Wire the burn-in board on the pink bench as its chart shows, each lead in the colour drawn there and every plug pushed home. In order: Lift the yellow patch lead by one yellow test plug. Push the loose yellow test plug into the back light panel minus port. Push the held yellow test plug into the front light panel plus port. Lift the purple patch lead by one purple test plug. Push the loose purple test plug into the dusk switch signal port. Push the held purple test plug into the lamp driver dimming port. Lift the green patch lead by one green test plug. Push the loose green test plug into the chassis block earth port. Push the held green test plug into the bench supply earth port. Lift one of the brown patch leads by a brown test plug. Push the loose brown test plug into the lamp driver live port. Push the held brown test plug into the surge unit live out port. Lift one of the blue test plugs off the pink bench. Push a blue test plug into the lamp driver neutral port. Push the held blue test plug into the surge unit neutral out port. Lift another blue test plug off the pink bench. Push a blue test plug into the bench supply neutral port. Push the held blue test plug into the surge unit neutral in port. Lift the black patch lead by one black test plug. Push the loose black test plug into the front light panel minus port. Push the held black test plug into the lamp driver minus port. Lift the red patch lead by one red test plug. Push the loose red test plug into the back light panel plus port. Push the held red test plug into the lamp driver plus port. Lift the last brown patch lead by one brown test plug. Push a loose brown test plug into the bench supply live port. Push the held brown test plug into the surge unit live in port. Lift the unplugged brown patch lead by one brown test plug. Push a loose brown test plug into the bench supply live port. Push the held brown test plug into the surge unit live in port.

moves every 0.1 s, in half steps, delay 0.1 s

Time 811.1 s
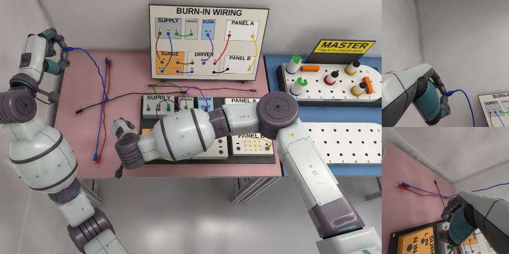C565 R467761360534587537427500568033t521531653i534585655m509585655e578685343 L422678392535565567524563426000t524455632i527430635m509444578e442745269

hold
hold
hold
hold
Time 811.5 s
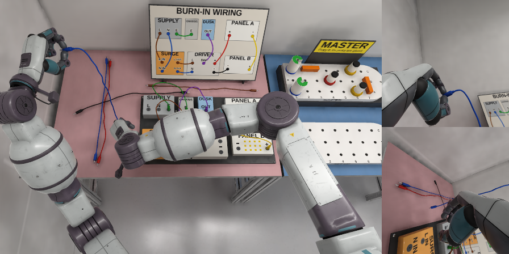C565 R467761360534587537427500568033t521531653i534585655m509585655e578685343 L422678392535565567524563426000t524455632i527430635m509444578e442745269

hold
hold
hold
hold
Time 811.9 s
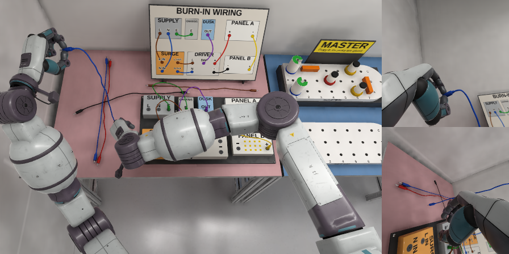C565 R467761360534587537427500568033t521531653i534585655m509585655e578685343 L422678392535565567524563426000t524455632i527430635m509444578e442745269

hold
hold
hold
L500492500
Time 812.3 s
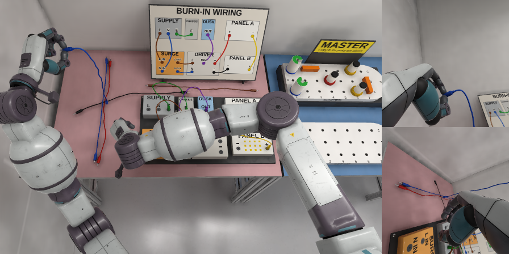C565 R467761360534587537427500568033t521531653i534585655m509585655e578685343 L422678392535565567524563426000t524455632i527430635m509444578e442745269

L500482500
L500474500
L500474500
L500476500
